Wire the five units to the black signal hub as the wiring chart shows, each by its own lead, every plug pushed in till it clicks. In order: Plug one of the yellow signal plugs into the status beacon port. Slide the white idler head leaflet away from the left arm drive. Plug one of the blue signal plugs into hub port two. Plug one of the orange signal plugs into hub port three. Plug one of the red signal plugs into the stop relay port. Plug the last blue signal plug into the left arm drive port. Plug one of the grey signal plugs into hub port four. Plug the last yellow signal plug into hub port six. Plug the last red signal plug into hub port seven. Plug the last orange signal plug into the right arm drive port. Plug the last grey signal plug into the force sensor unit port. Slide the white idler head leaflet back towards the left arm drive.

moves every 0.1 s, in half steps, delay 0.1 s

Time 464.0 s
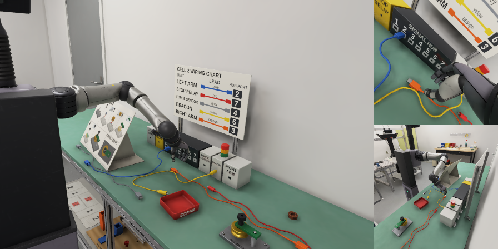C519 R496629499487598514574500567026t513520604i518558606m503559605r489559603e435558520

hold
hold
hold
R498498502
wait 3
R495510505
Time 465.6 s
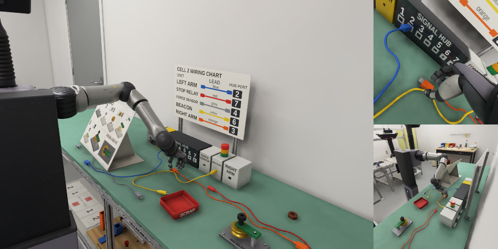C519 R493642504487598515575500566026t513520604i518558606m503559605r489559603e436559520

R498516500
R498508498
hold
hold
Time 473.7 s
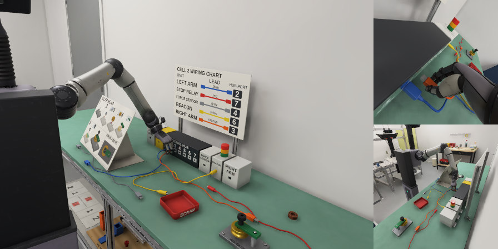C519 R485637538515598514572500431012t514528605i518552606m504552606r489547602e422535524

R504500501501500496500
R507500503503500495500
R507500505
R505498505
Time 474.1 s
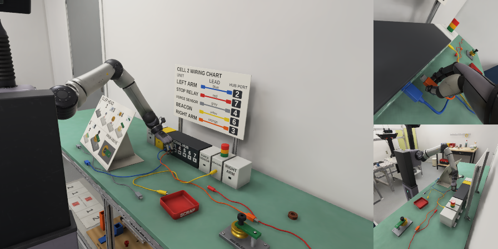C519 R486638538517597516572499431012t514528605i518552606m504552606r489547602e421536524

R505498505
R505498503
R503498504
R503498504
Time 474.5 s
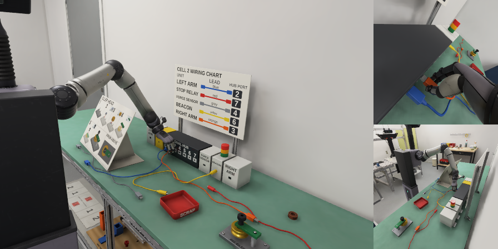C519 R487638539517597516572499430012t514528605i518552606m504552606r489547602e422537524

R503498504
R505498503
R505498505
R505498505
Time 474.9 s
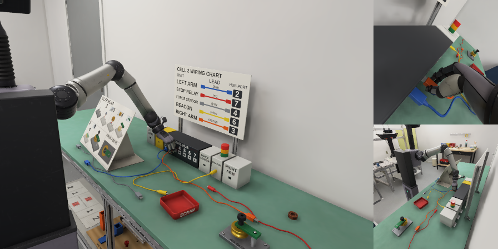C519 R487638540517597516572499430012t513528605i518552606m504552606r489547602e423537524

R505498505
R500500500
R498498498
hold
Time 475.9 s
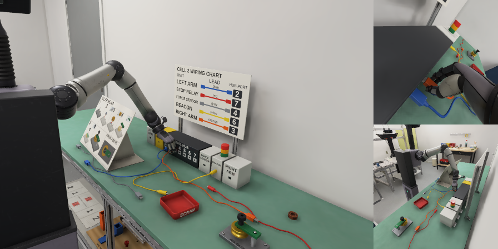C519 R488638540517597516572499431012t513528605i518552606m504552606r489547602e423537524

R503498507
R506498511t503527488
R507498513
R507498513
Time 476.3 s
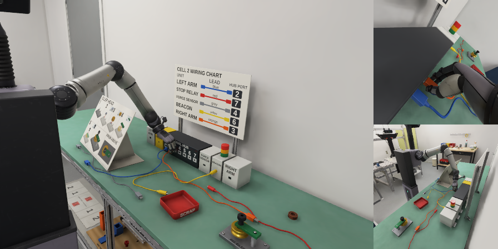C519 R488638541517597515572498431011t513528605i518552606m504552605r490547602e423538524

R507498515502500500500
R509498517
R509498517
R512498518
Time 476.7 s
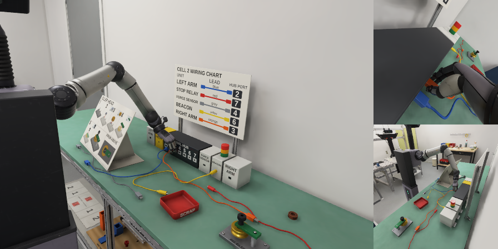C519 R489637541517597515572498430011t512528605i518552606m503552605r489547602e424538524

R512498520
R514500522
R512500518
R514498520
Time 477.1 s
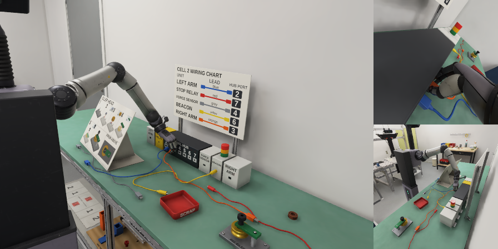C519 R489637542517597515572498430011t511528605i518552606m503552605r489548602e425539524

R516500521
R517500523
R503504504500500500500
hold
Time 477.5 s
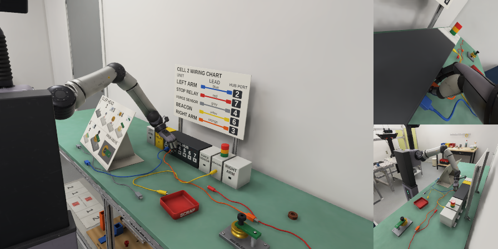C519 R490637542517598514571498430011t510528605i518552606m503552605r489548602e425540523

hold
hold
hold
R503502506
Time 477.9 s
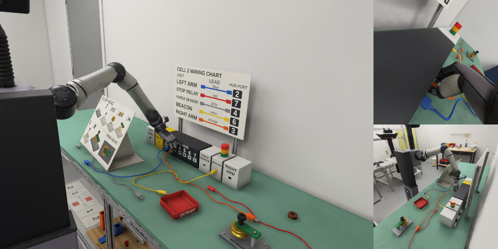C519 R489637542517598514571498430011t511528605i518552606m504552605r489547602e425539524

R503502504t505527488r500497499
R498500500
R495500497
R493500495
R491498494
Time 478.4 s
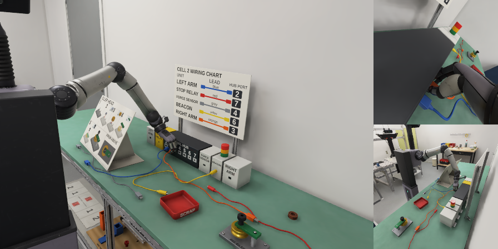C519 R489637542517598514571498430011t511528605i519552606m504552605r489547602e424538524

hold
Rt502527488m500492497r501497499
hold
hold
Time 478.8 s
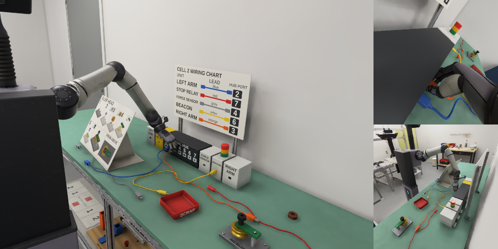C519 R489637542517597515572498430011t513528605i519552606m504552605r490547602e423538524

R498496498500500500500
hold
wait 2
R498498498t500527488
hold
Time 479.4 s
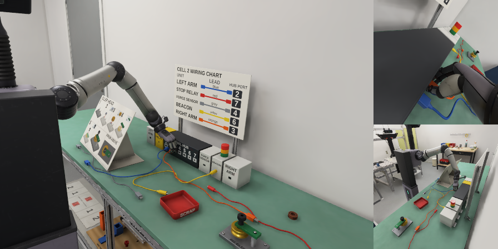C519 R489637542517597515572498430011t512528605i519552606m504552605r490547602e423538524

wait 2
Rt500521492i498487495m500494497r500498499
Rt500507498i499496499m500498499r500499500
Rt500499500i500501500m500501500r500501500
Rt500498500i501502500m500502500r500502500
Rt500497500i501503500m500503500r500504500
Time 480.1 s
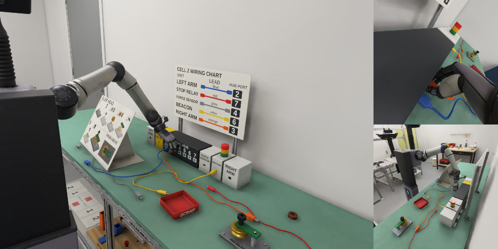C519 R489637542517597515572498430015t512526605i518554606m504554605r489548602e423538524

Rt500496500i501504500m500504500r500505500
Rt500496500i500503500r500507500
Ri499500499m500501500
Rt501499499m500499500
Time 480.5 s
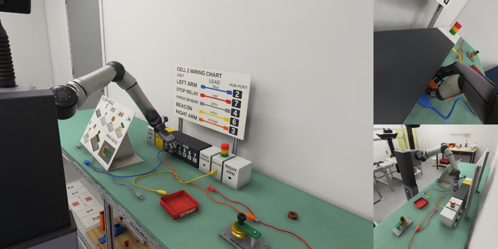C519 R489637542517597515572498430023t512522605i519557606m503557605r489555602e423538524

hold
hold
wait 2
R495488497t500498500i500503500m500503500r500503500
R495476493
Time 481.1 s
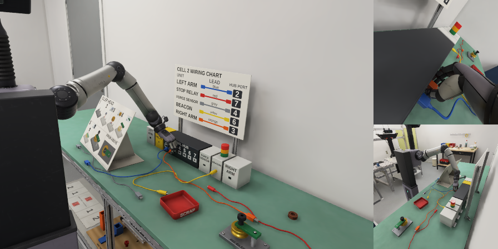C519 R489637542517597515572498430022t513522604i518556605m504556605r489556602e423538524

R494454491
R496438489500498498500
R505426481497494496500
R514420467497488493500
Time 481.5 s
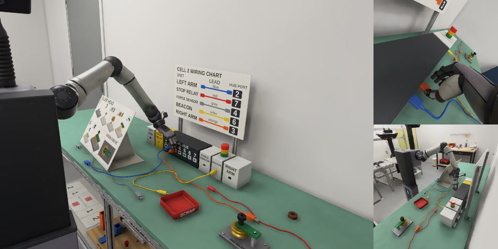C519 R489628540517597515573497431026t512520604i518559605m503559605r489559602e420530523

R529420448493478487500e470448483
R542422431491470483500
R552424419488464480500
R555426414488462478500
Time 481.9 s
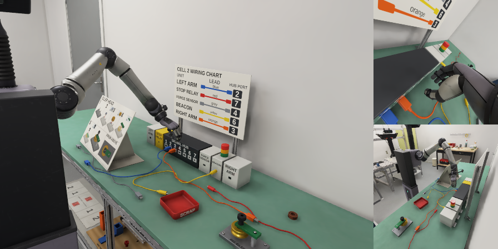C519 R496614529524596514582488444026t512520604i518559605m503559605r489559602e414523521

R555428412485462476500
R554428410486464478500
R555428412484464479500
R555426412484462479500
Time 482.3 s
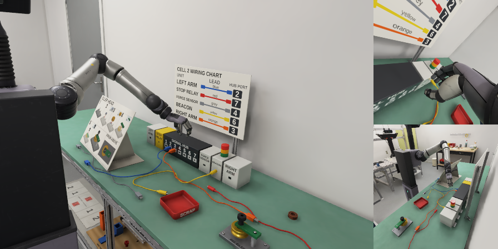C519 R506601513533594511590472466026t512520604i518559605m504559605r489559602e405536531

R557432412484462479500
R559440412482462479500
R559468412478462482500e592574479
R559496412477462484500
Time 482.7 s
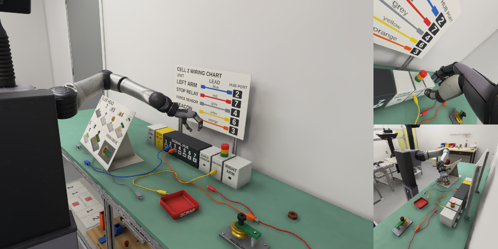C519 R517591498542590509591459491026t512520604i518559605m504559605r489559602e415552532

R560530409475464486500
R560550407474464491500
R556564410475466495500
R552566417475466499500
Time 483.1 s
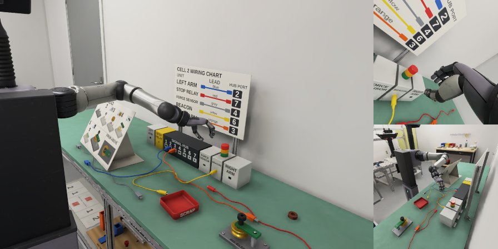C519 R528599482545589505587454519026t512520604i518559605m504559605r489559602e434560521

R540564431481468506500
R530558445485470515500
R519554462488474525500
R513552473492474532500
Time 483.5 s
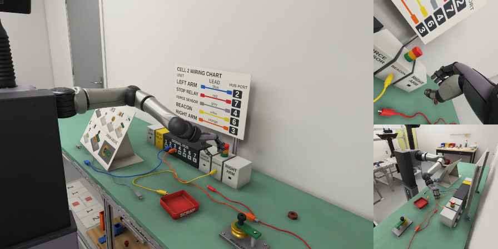C519 R534610471538593503585464539026t512520604i518559605m504559605r489559602e447562507

R508550478496476535500
R506550478499474537500
R506550478500474535500
R506548480500474535500
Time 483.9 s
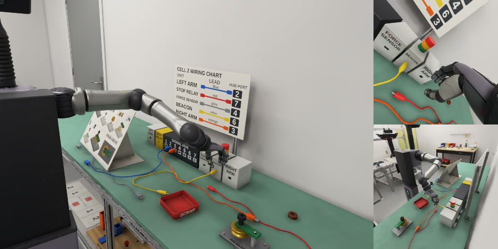C519 R536619467519598506584481552026t512520604i518559605m504559605r489559602e453562498

R505546483502476532500
R505540483502480530500
R504530487502484522500
R500520492501488514500
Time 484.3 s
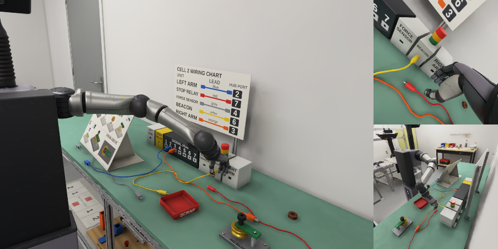C519 R537628464496600508577498564026t512520604i518559605m504559605r489559602e459565477

hold
R496502499500498502500
hold
R498498500
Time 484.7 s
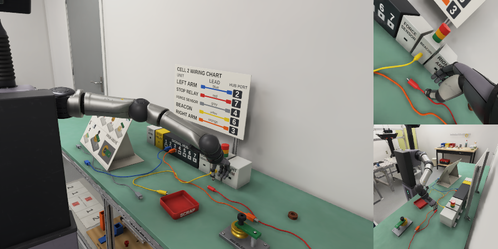C519 R536629463493599508575500566026t512520604i518559605m504559605r489559602e459567474

hold
hold
R493508505500498500500
R490522512
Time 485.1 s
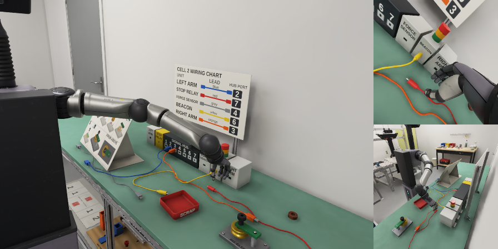C519 R537630463493599508575500566026t512520604i518559605m504559605r489559602e459567473

R485540519500496500500
R484550523500496500500
R484552521500496500500
R487548517
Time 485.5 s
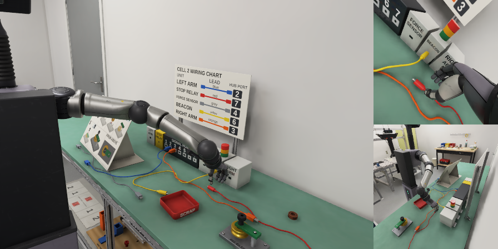C519 R535637466492599508574500567026t512520604i518559605m504559605r489559602e459569474

R491540508
R494534503
R496526501
R498518502
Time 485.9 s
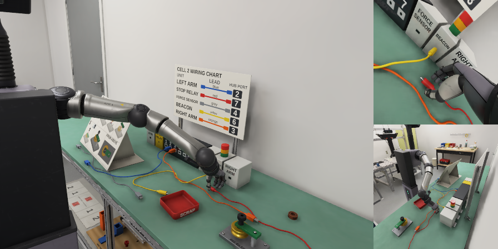C519 R534645468492599508573500568026t512520604i518559605m504559605r489559602e459573472

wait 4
R496500501
R496502501
hold
Rt500503500i500496500m500496500r500496500
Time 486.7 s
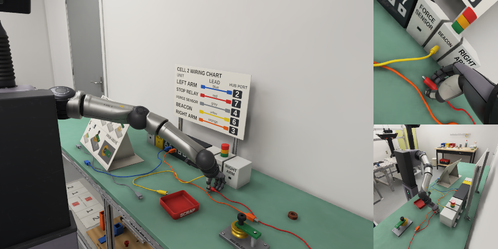C519 R534646468493599508573500568026t512520604i518559605m504559605r489559602e459573471

R496502501t500504500r500495500
Ri500496500r500495500
Rt500504500i500495500m500496500r500495500
Rm500496500r500495500
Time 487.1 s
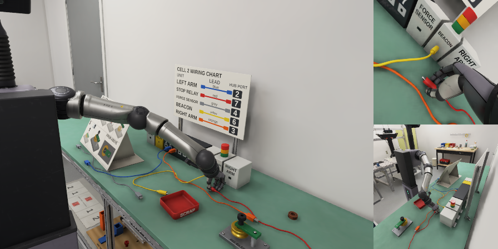C519 R534646468493599508573500568019t513524604i518554605m503557605r489553602e459574471

Rt500503500i500495500r500495500
Rt500503500i500495500m500496500r500495500
Rt500501501i499500500r500495500
R495504497t500498501i500501500m500496501r500495500
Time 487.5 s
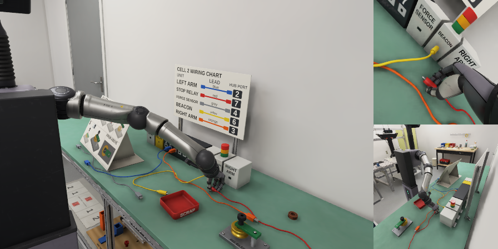C519 R534646468493599509573500568014t513526605i518551606m504554605r489547602e459574471

Rt500498500m500496501r500494500
Rm500496501r500494500
Rm500495500r500494500
Rm500495500r500495499
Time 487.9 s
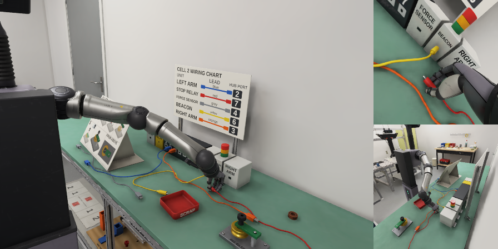C519 R534646469493599509573499568016t513524605i518552606m504552606r489541603e459574471

R493504497m500494500
Rm500495500r501499499
Rm500495500
Rm500495500
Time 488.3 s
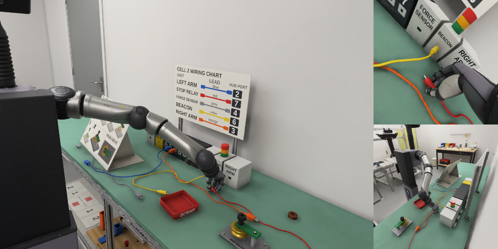C519 R534646468493599509573499568014t513523605i518552606m503548605r490539602e459573471

Rt500505499i500497499m500499499r500505500
Rt501512497i499494498m500498499
Rt501517495i499491497m500496498
Rt501518494i499490497m500495498r500500499
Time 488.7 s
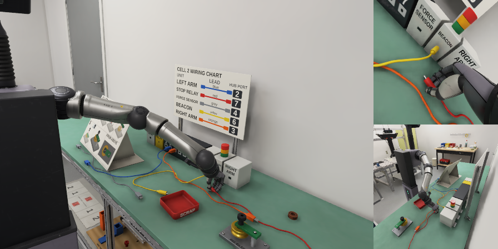C519 R534646468493599508573500568011t513526604i518551605m503548605r490543602e459574471

Rm500494498r500498499
hold
hold
R495494497
R495482497
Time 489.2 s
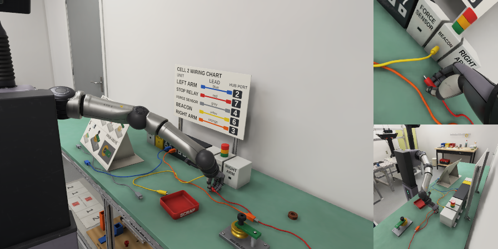C519 R534646468493599508573500568010t513527604i517550605m503548605r490542601e459573472

R496460501
R493442505
R483432509499504496500
R471434518500508492500
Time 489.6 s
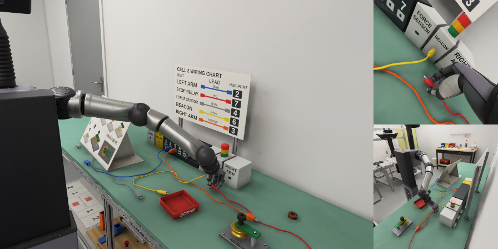C519 R533639468493599508573500568010t513527604i517551605m503548606r490542601e459568478

R449444534501514486500
R431458545502518479500
R413470557501522473500
R405476559503526471500
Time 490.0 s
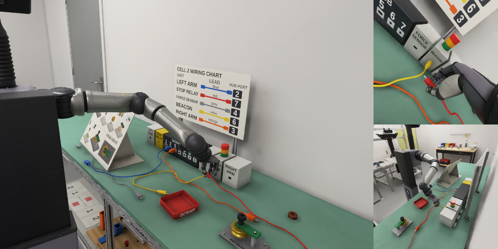C519 R525630475503599510579492561010t512527604i517550605m503548606r490542601e451563500

R400480562502528469500t502515495i500490496m501493496
R401482559505528471500
R406482561505528475500e401474590
R415482559506526478500e402468575
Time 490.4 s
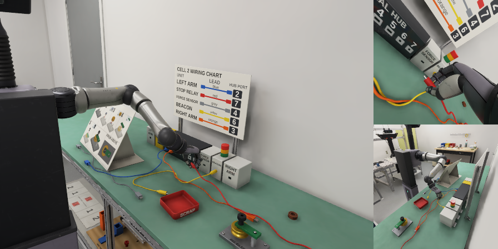C519 R509627486524597509585475547010t513526604i518550605m503547605r490542601e434560521

R437484557506528489500
R459486552504528501500
R481488550505528515500
R497488549504530524500
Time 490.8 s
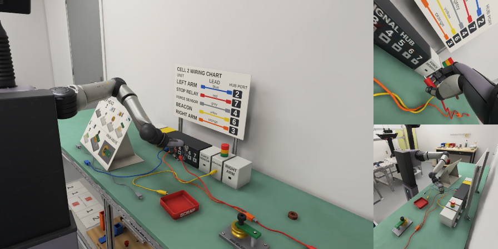C519 R499624496530595508590469531010t513526604i518550605m503547605r490542601e420554530

R507490548501530528500
R511490547499530529500
R510488543499528527500
R509488539498526523500
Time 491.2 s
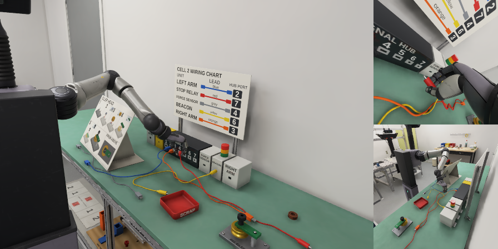C519 R500623504515599505598485513010t513526604i518550605m503547605r490542601e416545530

R508490529497520517500
R506492519498514511500
hold
hold
